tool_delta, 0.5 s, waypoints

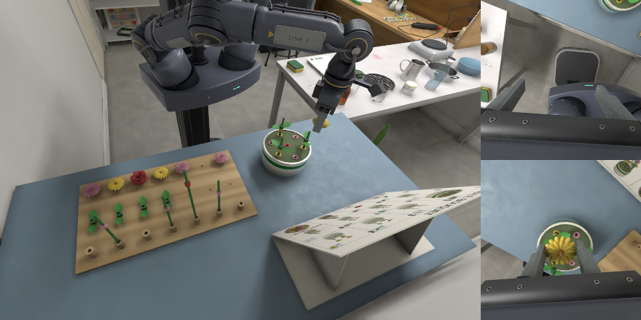R 251 424 506, 0 100 0, -48 0 -88, 45. L 193 281 840, 0 100 0, -81 0 -59, 110. Camera 632, 4 76 64, 100 -6 0

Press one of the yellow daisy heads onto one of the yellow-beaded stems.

R488489515500500500490 L500501500500500500500
